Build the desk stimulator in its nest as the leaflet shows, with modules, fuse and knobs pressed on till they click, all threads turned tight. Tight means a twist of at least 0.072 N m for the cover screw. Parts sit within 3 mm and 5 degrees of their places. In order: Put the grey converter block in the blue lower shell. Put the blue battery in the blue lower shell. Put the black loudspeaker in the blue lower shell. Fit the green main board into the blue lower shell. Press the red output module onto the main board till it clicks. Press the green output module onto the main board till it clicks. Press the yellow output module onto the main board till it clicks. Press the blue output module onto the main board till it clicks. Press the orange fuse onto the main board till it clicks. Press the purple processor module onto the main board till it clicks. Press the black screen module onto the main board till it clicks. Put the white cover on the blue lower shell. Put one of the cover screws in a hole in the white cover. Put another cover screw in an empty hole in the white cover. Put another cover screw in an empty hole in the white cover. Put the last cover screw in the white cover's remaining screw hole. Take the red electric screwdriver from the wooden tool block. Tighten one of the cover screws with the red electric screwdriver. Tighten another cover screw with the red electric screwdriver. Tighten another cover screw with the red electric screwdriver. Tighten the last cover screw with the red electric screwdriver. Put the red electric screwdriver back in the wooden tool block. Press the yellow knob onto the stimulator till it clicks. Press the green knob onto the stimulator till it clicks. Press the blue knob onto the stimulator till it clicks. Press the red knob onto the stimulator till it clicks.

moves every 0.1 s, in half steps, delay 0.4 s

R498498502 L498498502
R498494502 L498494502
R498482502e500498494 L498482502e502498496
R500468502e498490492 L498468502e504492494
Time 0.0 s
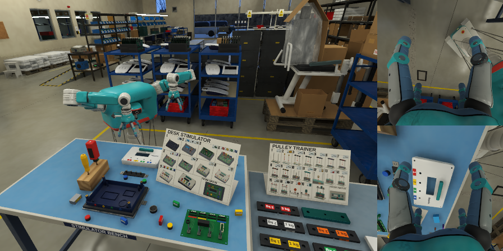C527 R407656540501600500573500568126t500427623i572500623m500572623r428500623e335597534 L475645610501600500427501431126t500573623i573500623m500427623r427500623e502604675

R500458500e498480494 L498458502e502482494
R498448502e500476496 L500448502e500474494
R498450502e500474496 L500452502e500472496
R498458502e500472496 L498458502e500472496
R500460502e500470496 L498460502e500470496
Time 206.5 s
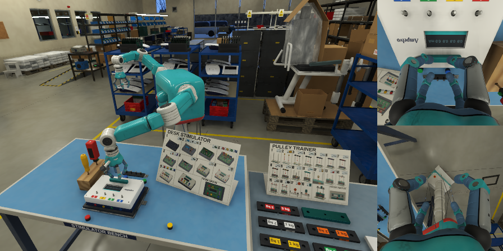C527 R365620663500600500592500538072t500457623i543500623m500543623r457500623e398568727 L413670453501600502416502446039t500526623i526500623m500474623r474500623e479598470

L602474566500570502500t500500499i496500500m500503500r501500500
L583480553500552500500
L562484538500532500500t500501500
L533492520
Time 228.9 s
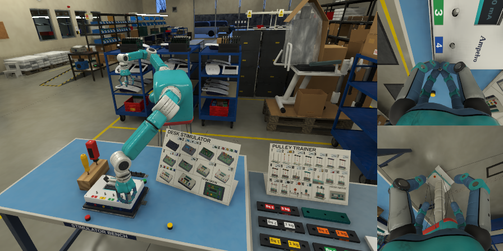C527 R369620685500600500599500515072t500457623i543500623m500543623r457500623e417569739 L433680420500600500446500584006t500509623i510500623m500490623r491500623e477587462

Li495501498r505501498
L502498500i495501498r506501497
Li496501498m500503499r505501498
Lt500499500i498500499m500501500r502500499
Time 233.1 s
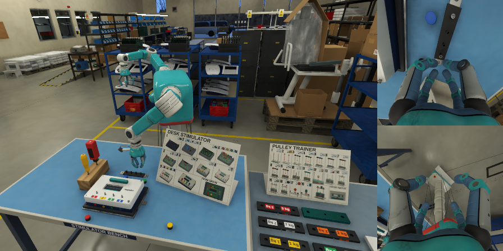C527 R369620685500600500599500515072t500457623i543500623m500543623r457500623e417569739 L430682487500600500426500568017t500516623i515500624m500485623r484500623e480583463

L502526502
L502510502
hold
hold
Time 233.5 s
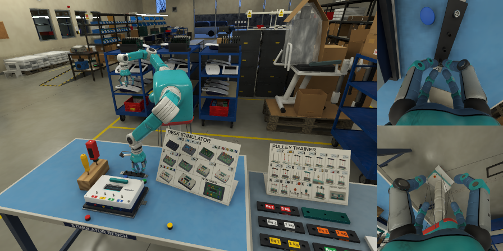C527 R369620685500600500599500515072t500457623i543500623m500543623r457500623e417569739 L430693487500600500426500568017t500516623i515500624m500485623r484500623e477589461

hold
Lt500495500i494500500m500506500r506500500
hold
Lt500495500i494500500r506500500
Lt500495500i493500499m500506499r506500499
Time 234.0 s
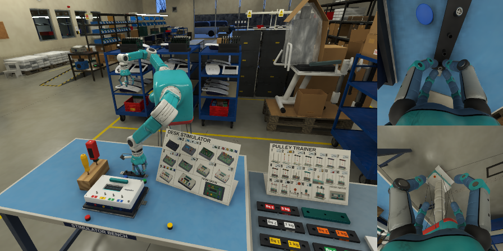C527 R369620685500600500599500515072t500457623i543500623m500543623r457500623e417569739 L430695487500600500426500568017t500516623i515500624m500485623r484500623e475592461

Lt500495499i495500499m500506499r506500499
Lt500497498i495500497m500505497r505500497
Li494500496m500506496r506500496
hold
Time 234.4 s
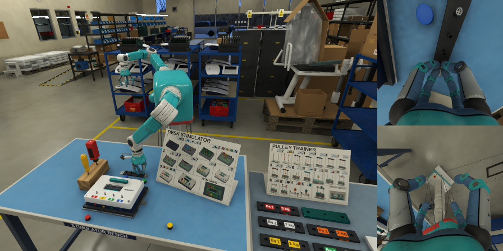C527 R369620685500600500599500515072t500457623i543500623m500543623r457500623e417569739 L430695487500600500426500568008t500511623i510500624m500490624r489500624e475592461

Lt500497498m500504498
Lr504500498
hold
hold
L500492500
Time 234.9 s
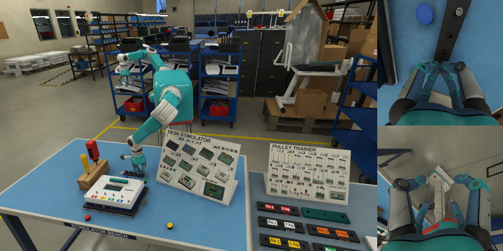C527 R369620685500600500599500515072t500457623i543500623m500543623r457500623e417569739 L430695487500600500426500568006t500510623i509500624m500492623r491500623e475592461

L500486500
L502478500
L498472498500498500500
L479462489500488500500
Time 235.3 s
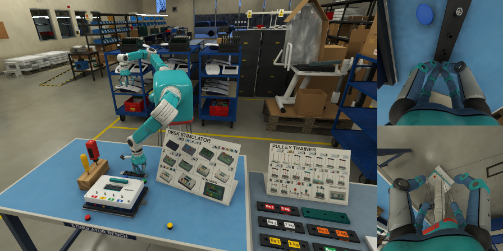C527 R369620685500600500599500515072t500457623i543500623m500543623r457500623e417569739 L430695487500600500426500568006t500510623i509500623m500491623r490500623e475592461

L457454477500476500500
L440456470500454500500
L432464466500434498500e470504498
L428468463500426498500
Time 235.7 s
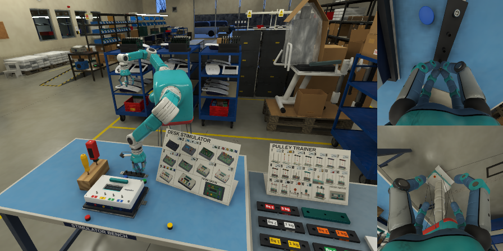C527 R369620685500600500599500515072t500457623i543500623m500543623r457500623e417569739 L430691487500600500426500567006t500510623i509500623m500491623r490500623e476589461

L426468463500426500500
L428470465500424500500
L426468463500424500500
L426470463500424500500
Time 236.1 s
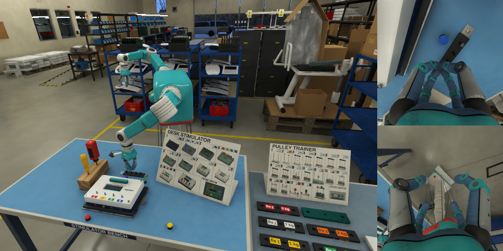C527 R369620685500600500599500515072t500457623i543500623m500543623r457500623e417569739 L418683481500600500408500539006t500510623i509500623m500491623r490500623e474588461

L428474463500430500500
L438484470500450500500
L451496477498474500500
L473506486498490502500
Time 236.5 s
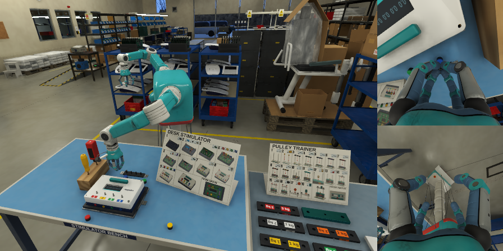C527 R369620685500600500599500515072t500457623i543500623m500543623r457500623e417568739 L402676473500600501401501483006t500510623i509500623m500491623r490500623e465591461

L492510494
L502508498
L504504500
hold
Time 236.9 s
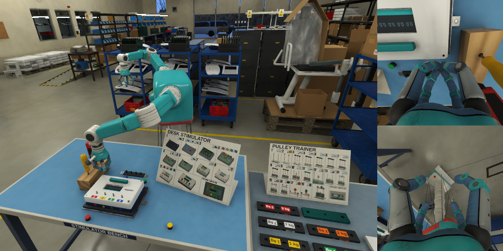C527 R369620685500600500599500515072t500457623i543500623m500543623r457500623e417568739 L388673467500600501415501447006t500510623i509500623m500491623r490500623e455596462

hold
Li495501498r505501498
hold
hold
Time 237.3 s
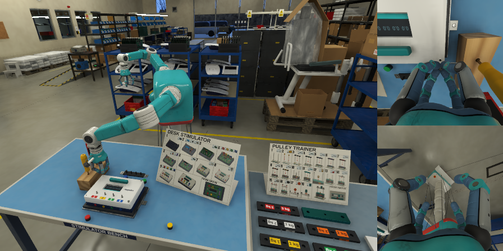C527 R369620685500600500599500515072t500457623i543500623m500543623r457500623e417568739 L387675466500600500416500446006t500510623i509500623m500491623r490500623e454597462

hold
L500498500
hold
hold
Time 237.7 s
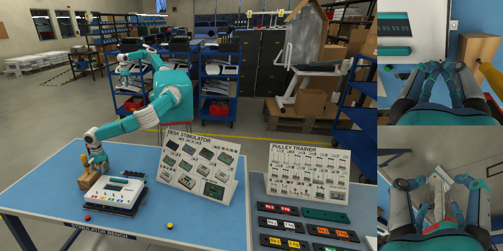C527 R369620685500600500599500515072t500457623i543500623m500543623r457500623e417568739 L387676466499600500416500446006t500510623i509500624m500491623r490500623e454597462

hold
L500502498
L500506496
L500508496
L500506498
L502506500
L502504500
L502502500i495501497r506501497
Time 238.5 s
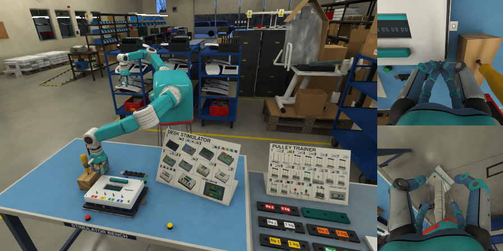C527 R369620685500600500599500515072t500457623i543500623m500543623r457500623e417568739 L386676465499600500416500446006t500510623i509500624m500491623r490500624e454598462

L502502500
hold
L500500500i495501498r505501498
L500500502
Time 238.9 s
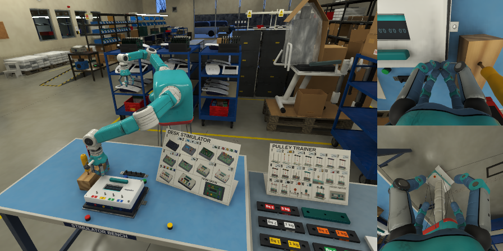C527 R369620685500600500599500515072t500457623i543500623m500543623r457500623e417568739 L386678465500600500416500446006t500510623i509500624m500491623r490500624e454599462

L502502502
Li495501497r506501497
L502500500i495501497r506501497
L500500500i495501497r505501497
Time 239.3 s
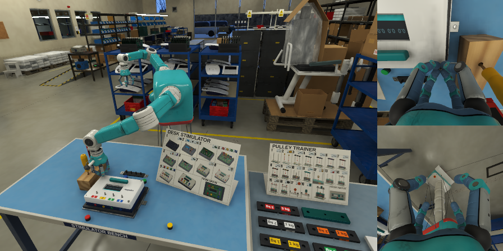C527 R369620685500600500599500515072t500457623i543500623m500543623r457500623e417568739 L386679465500600500416500446006t500510623i509500623m500491623r490500623e453599462

L500502500i495501498r505501497
L502502500
L502504500i495501498r505501497
L502498500i495501498r505501498
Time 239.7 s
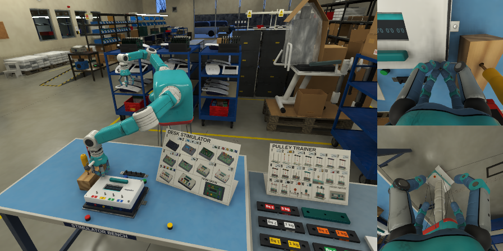C527 R369620685500600500599500515072t500457623i543500623m500543623r457500623e417568739 L386680465499600500416500446006t500510623i509500623m500491623r490500624e453599462

hold
Li495501498r505501498
Li496501498r506501498
Li496501498r506501498
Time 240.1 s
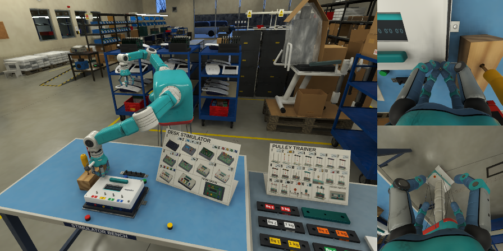C527 R369620685500600500599500515072t500457623i543500623m500543623r457500623e417568739 L386680465499600500416500446006t500510623i509500623m500491623r490500623e453600462

Li496501498r506501498
Li496501498m499505498r505501497
Lt500498499i498501499m500502499r502501499
Lt500501500i500500499m500500499r499500500
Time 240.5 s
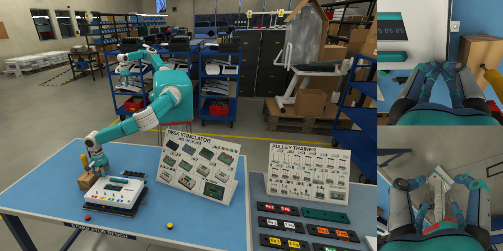C527 R369620685500600500599500515072t500457623i543500623m500543623r457500623e417568739 L387680465500600500416500446006t500510623i509500624m500491623r490500624e453600462

Lt500502500i502500500m500498500r498500500
Lt500503500i503500500m500497500r497500500
Lt500504500i504500500m500496500r496500500
Lt500503500i504500500m500496500r496500500
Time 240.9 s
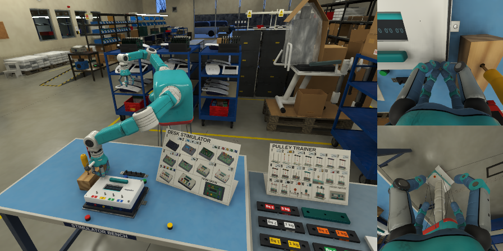C527 R369620685500600500599500515072t500457623i543500623m500543623r457500623e417568739 L386680465500600500416500446006t500510623i509500624m500491624r490500624e453600462

hold
hold
L509486511
L521468523500498500500
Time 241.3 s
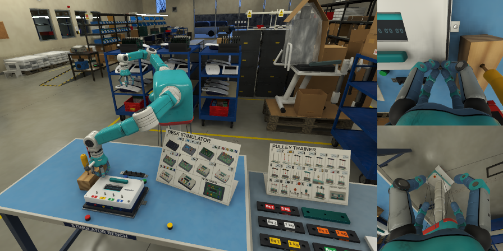C527 R369620685500600500599500515072t500457623i543500623m500543623r457500623e417568739 L386680465499600500416500446012t500513623i511500623m500488623r488500624e453600462

L539470547500490500500i502500500m500499500r499500500
L560492574500478498500i501500500
L569508582500472498500
L565514578502472498500
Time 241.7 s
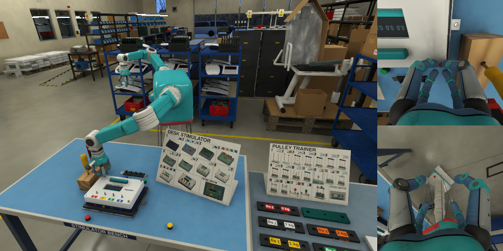C527 R369620685500600500599500515072t500457623i543500623m500543623r457500623e417568739 L388679467500600500416500446016t500515623i514500623m500486623r485500624e454599462

L554514565502478498500
L543512551500484498500r501500500
L528512532
L511512513
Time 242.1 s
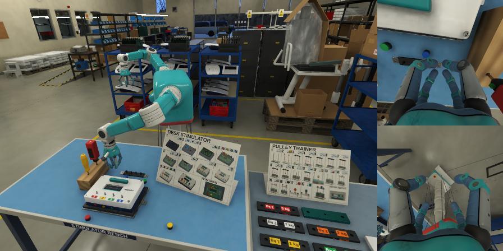C527 R369620685500600500599500515072t500457623i543500623m500543623r457500623e417568739 L400678482500600500425500433017t500515623i515500623m500485623r484500624e461594461

L502510502
L500506500
L502502500
hold
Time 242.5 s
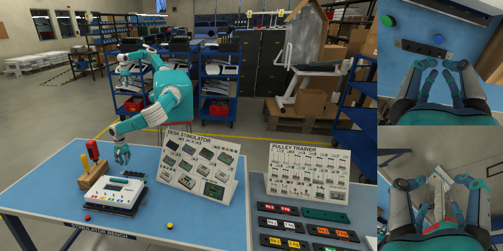C527 R369620685500600500599500515072t500457623i543500623m500543623r457500623e417568739 L408681491501600500432500426017t500515623i515500623m500485623r485500624e464594461

hold
L500498500
hold
hold
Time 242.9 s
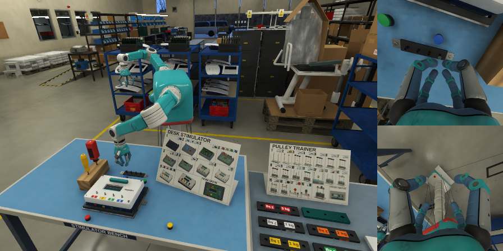C527 R369620685500600500599500515072t500457623i543500623m500543623r457500623e417568739 L408683491501600500432501427017t500515623i515500623m500485623r485500624e463595461

hold
L502524502
L504552504
L504556504
L504544502
L502526502
L502510500
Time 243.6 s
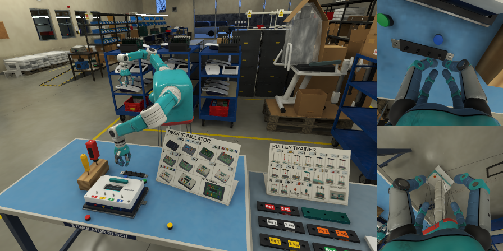C527 R369620685500600500599500515072t500457623i543500623m500543623r457500623e417568739 L408685491501600500432501427017t500515623i515500623m500485623r485500624e463596461

L500502500
hold
hold
L502498500
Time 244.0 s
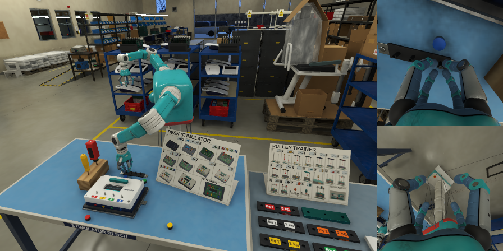C527 R369620685500600500599500515072t500457623i543500623m500543623r457500623e417568739 L408695492501600500432501427017t500515623i515500623m500485623r485500624e460602461

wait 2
Lt500496501i495500500m500505500r505500500
Lm500506500r506500500
Lt500495500i494500500r506500500
Lt500494499i494500499m500506499r507500499
Lt500494499i494500499m500506499r507500499
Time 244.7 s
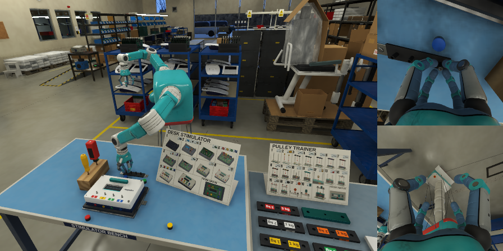C527 R369620685500600500599500515072t500457623i543500623m500543623r457500623e417568739 L408696492501600500432501427017t500515623i515500623m500485623r485500624e460603461

Lt500498499i497500498m500503498r504500498
Lt500497498i494500497m500506497r507500496
Lt500497497
Lm500505497r506500496
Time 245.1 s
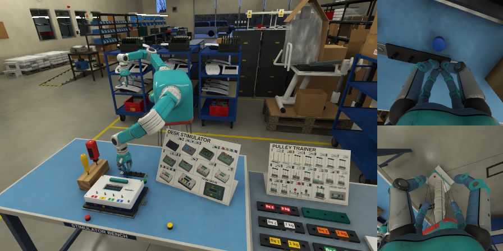C527 R369620685500600500599500515072t500457623i543500623m500543623r457500623e417568739 L408696492501600500432501427007t500510624i510500624m500490624r490500624e460603461

Li495500497
hold
hold
L502492500
